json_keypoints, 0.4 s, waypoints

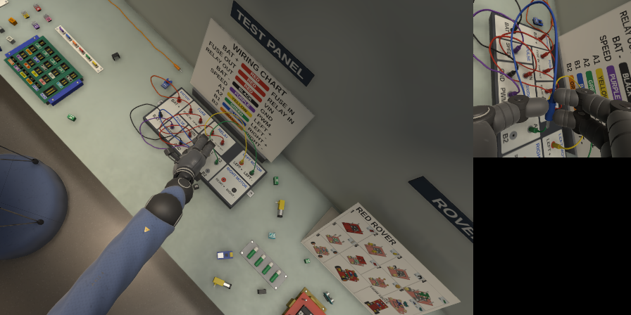R 847 -445 188, 55 53 -65, 77 -2 63, 5, tips 0 -16 159, 15 11 160, -15 12 160. Base. Camera 618 -748 1277, 28 17 -94, 83 -53 15
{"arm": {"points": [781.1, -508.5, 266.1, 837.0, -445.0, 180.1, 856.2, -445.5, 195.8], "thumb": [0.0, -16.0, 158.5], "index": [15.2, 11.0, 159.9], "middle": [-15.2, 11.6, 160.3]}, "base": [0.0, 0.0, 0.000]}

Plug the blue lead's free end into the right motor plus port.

{"arm": {"points": [827.3, -605.5, 202.7, 896.6, -526.2, 144.3, 911.6, -538.5, 148.8], "thumb": [0.0, -13.2, 157.3], "index": [15.2, 8.6, 158.7], "middle": [-15.2, 9.1, 158.7]}, "base": [0.0, 0.0, -0.001]}
